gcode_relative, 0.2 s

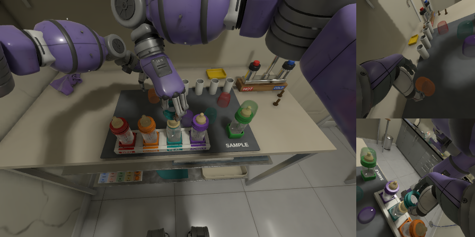R 415 0 214, 0 -1 -100, -88 -48 0, 44, tips 15 18 124, 24 77 125, 6 78 125, -10 43 56. L 659 95 94, 0 0 -100, -61 80 0, 62, tips 15 -8 125, 24 -85 126, 6 -85 125, -10 -40 66. Base. Head -3 53. Camera 166 -4 488, 61 -3 -80, -5 -100 0

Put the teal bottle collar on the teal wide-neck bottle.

T1 G91 G1 X2.9 Y0.0 Z-2.2 A0.0 B0.0 C0.0 S29.1
T2 G91 G1 X0.0 Y0.0 Z0.0 A0.0 B0.0 C0.0 S62.0
